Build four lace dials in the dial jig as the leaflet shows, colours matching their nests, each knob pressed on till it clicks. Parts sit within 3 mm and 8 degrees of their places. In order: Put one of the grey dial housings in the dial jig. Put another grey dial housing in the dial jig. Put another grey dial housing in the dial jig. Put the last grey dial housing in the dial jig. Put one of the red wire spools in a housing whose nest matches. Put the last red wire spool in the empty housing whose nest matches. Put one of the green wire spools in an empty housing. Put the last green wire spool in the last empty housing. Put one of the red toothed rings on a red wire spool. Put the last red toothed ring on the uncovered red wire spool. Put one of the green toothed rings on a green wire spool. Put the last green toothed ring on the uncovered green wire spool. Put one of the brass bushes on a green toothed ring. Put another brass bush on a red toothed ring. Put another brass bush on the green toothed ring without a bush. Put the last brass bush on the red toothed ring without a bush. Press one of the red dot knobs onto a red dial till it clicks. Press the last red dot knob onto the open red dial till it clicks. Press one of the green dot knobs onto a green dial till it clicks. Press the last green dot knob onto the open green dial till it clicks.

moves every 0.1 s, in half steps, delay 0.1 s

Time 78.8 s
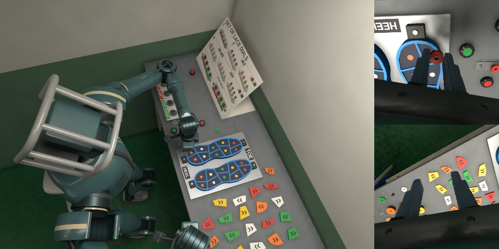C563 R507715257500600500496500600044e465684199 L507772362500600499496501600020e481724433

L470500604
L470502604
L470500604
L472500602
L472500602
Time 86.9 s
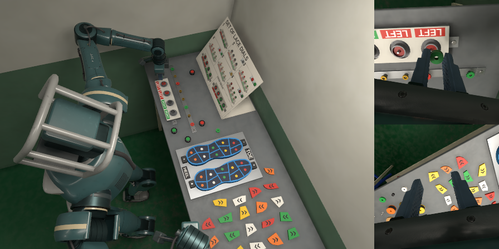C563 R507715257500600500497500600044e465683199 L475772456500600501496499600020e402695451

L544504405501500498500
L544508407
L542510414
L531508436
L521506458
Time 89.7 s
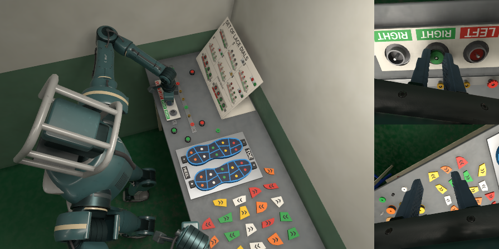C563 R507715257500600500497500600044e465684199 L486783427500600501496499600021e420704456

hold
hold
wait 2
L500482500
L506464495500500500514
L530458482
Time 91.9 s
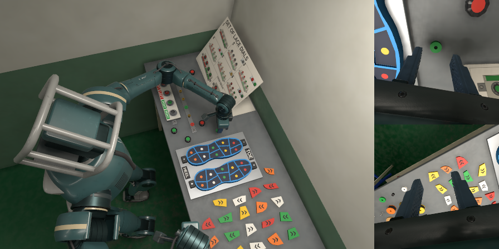C563 R507715257500600500496500600044e465684199 L547780389500600500496500600044e483726430

hold
hold
L498514499500500500487
L496528501
L498532501
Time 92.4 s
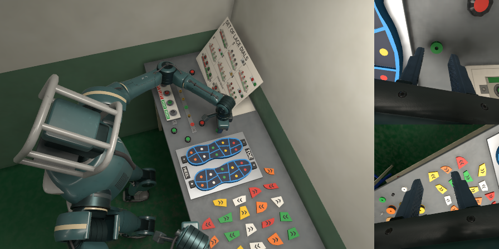C563 R507715257500600500497500600044e465684199 L547783389500600500496500600034e483727430

L499530502
L500524500
L498516499
L500508500
hold
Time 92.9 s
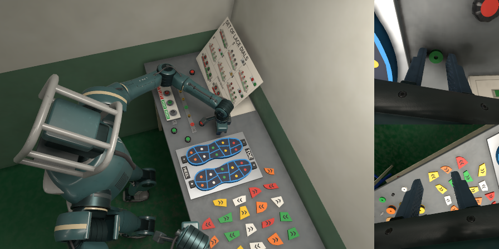C563 R507715257500600500497500600044e465684199 L546789389500600500496500600031e483730429

L500500500
L500500500500500500485
hold
L500500500
hold
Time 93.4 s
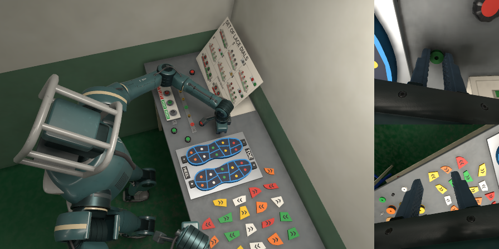C563 R507715257500600500497500600044e465684199 L546789389500600500496500600020e483730429

hold
hold
L500482500e504488501
L495462503e500480508
L474444511e484474527
L448434520
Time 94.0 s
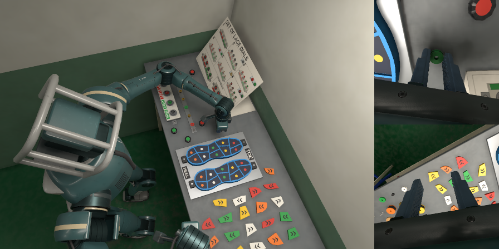C563 R507715257500600500497500600044e465683199 L545784389500600500496500600020e483728430

L426444533
L412462539
L402480542
L400494544
L400502544
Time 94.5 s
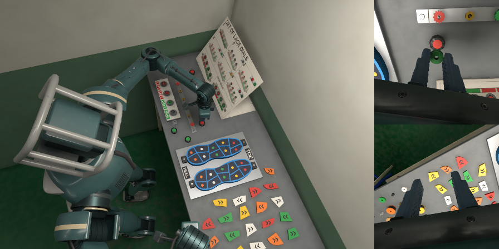C563 R507715257500600500496500600044e465684199 L523772399501600500496500600020e467721445

L400506542
L400508542
L407510540
L431508530
L457506519
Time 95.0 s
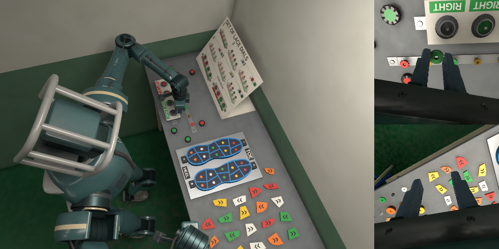C563 R507715257500600500497500600044e465684199 L497774411501600500496500600020e439713456

L479504508
L495502503499500502500
hold
hold
L500500500
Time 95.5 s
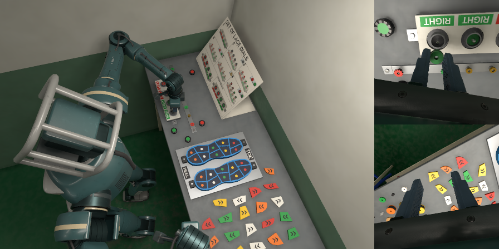C563 R507715257500600500497500600044e465684199 L493775412500600500496500600020e433710456

hold
L496506499
L490514499
L487520500
L488522499
L492522500
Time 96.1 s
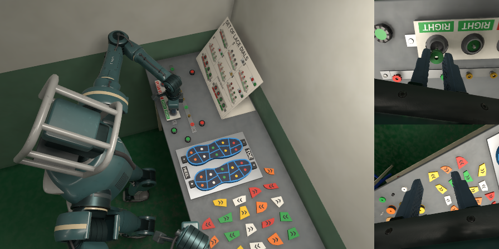C563 R507715257500600500497500600044e465684199 L491778412500600500496500600020e431710456

L498518501
L499516502
L500516500
L501512498
hold
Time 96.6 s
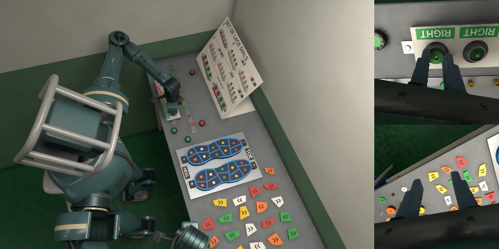C563 R507715257500600500497500600044e465684199 L490783412500600500496500600020e431711456

L500500500
hold
hold
L500500500500500500510
hold
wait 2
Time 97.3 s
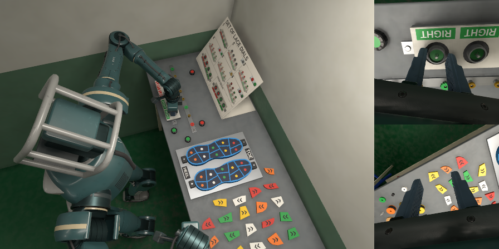C563 R507715257500600500497500600044e465684199 L490783412500600500496500600030e432711456

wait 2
L500484500
L501466504500500500514
L503456532
L506458564
L508472588
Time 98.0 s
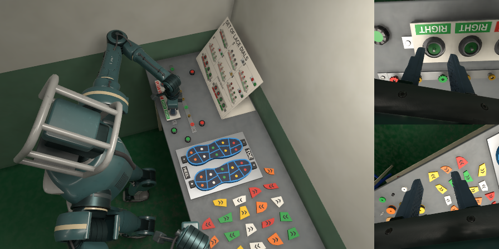C563 R507715256500600500497500600044e465684199 L491777415500600500496500600041e429708456

L511488599
L512500603
L512508603502500501500
L510516601
L510522595
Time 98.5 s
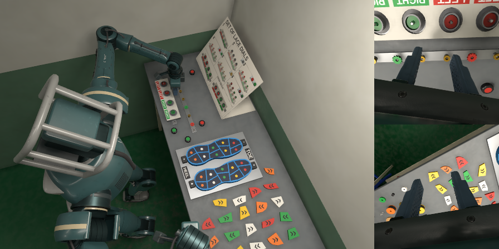C563 R507715257500600500497500600044e465684199 L494774442500600500496500600044e421703456

L508520571
L506516543
L502508521
hold
hold
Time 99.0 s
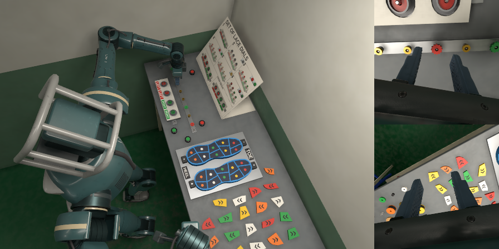C563 R507715257500600500497500600044e465684199 L495778459500600500496500600044e422704456

hold
hold
L502516501500500500486
L504530501
L504532499
L502528499
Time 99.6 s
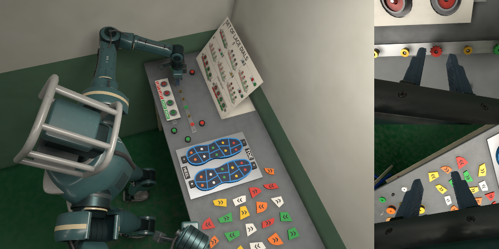C563 R507715257500600500497500600044e465684199 L496782459500600500496500600030e423705456

L500522500
L500516500
hold
hold
L499500502500500500485
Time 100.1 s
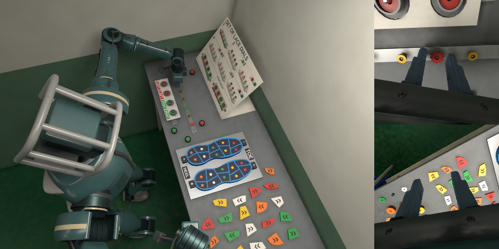C563 R507715257500600500497500600044e465684199 L496787459500600500496500600030e425706456

hold
hold
hold
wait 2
L500488500
L496474499
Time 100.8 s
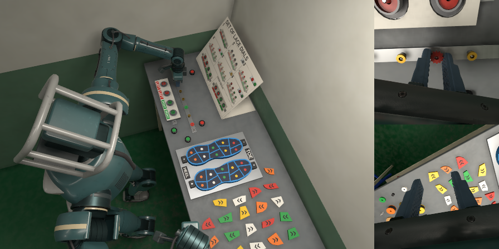C563 R507715257500600500497500600044e465684199 L496787459500600500496500600019e425706456

L478460496e471488500
L460454495
L440464493498500499500
L430478490
L444488492
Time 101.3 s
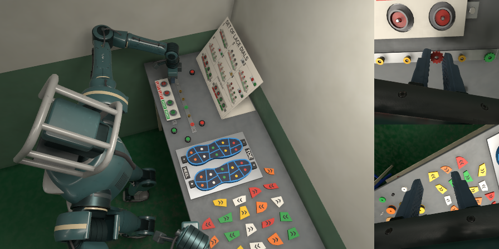C563 R507715257500600500497500600044e465683199 L488777458500600500496500600019e415701455

L466494494
L484498497
hold
hold
hold
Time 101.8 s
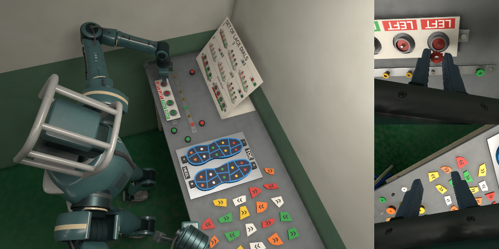C563 R507715257500600500497500600044e465684199 L479775457500600500496500600019e407696453

L495514503
L491526504
L491526504
L494522500
L498520499
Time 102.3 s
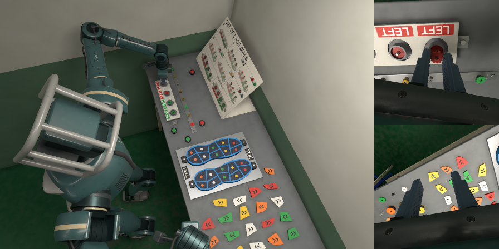C563 R507715257500600500497500600044e465684199 L477780457500600500496500600019e407696453

L500516500
L502510501
hold
hold
L500500500500500500510
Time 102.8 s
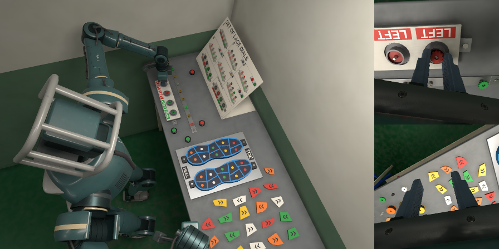C563 R507715257500600500497500600044e465684199 L477783457500600500496500600019e409697453

hold
hold
hold
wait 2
L500482500
L501464496500500500515
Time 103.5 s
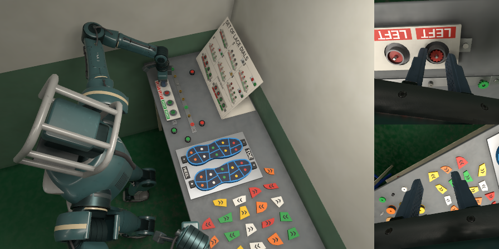C563 R507715257500600500497500600044e465684199 L477783457500600500496500600029e408697453

L517458472
L535460444
L549474425
L556488414
L557496410
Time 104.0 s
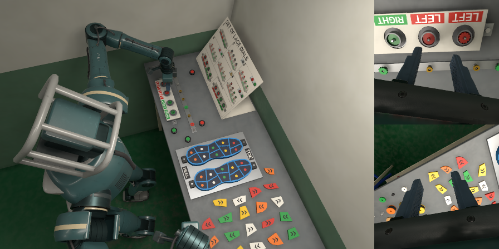C563 R507715257500600500497500600044e465684199 L485773444500600500496500600044e412698454

L555498410
L555498410
L557498410
L557502410
L557508410e599546481
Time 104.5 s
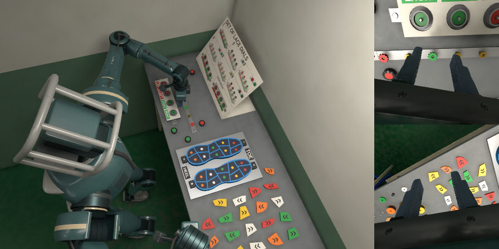C563 R507715257500600500496500600044e465683199 L501773418500600499496500600044e433710456

L556516414e597536474
L550522421e589536467
L538520440e565530471
L524516461501500498500
L511508482
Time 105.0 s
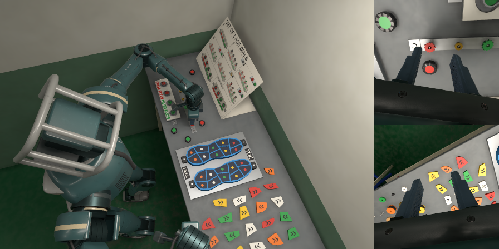C563 R507715257500600500496500600044e465683199 L514777398499600500496500600044e457721449

hold
hold
hold
L499516498500502500486
L497530497
L499534498
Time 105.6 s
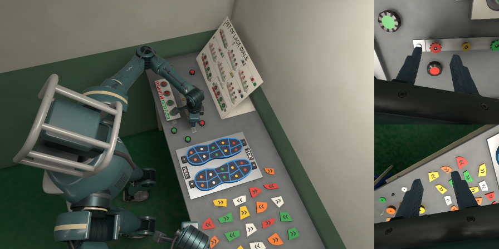C563 R507715257500600500497500600044e465683199 L515780396500600500497500600040e460723448

L500530500
L500522500
L500516500
L500508500
L500502500
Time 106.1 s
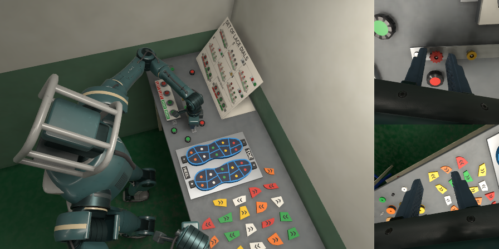C563 R507715257500600500497500600044e465683199 L514787396500600500497500600030e460725447

L500500500500500500485
hold
hold
hold
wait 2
L500484500
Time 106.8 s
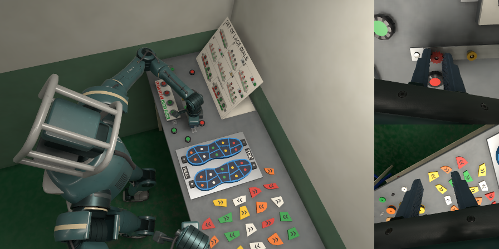C563 R507715257500600500497500600044e465683199 L514787396500600500497500600019e460725447

L497466503
L485450523
L469442543
L456450564
L447470576
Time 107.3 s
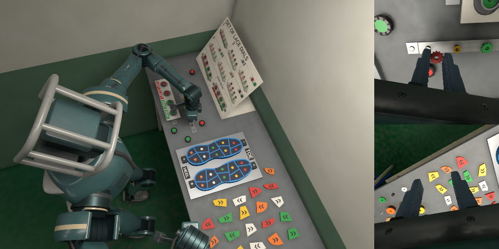C563 R507715257500600500496500600044e465683199 L511777401500600500497500600019e454720451

L442486583
L442496585
L444502584
L444506584499500502500
L445510582
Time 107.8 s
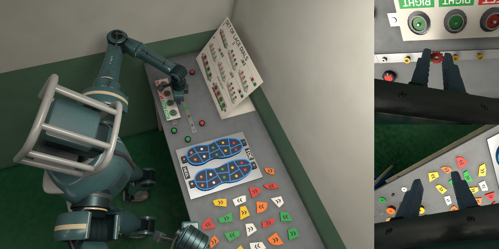C563 R507715257500600500497500600044e465683199 L496773424500600500497500600019e429708456

L448512579e432466491
L460510559e448480491
L475508534
L489504518
hold
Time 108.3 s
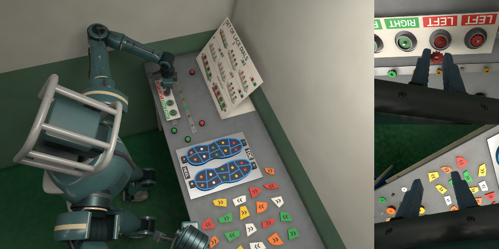C563 R507715257500600500497500600044e465684199 L484775442500600500497500600019e413699455

hold
hold
hold
L494514498
L488526499
L490528499
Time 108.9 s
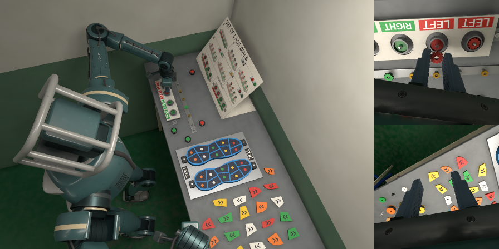C563 R507715257500600500497500600044e465683199 L483777442500600500497500600019e412699454

L494522498
L498520499
L500516500
L500510500
hold
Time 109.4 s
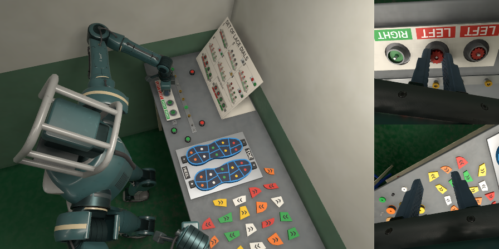C563 R507715257500600500496500600044e465683199 L482783442500600500497500600019e413699455

hold
hold
L500500500500500500510
hold
hold
hold
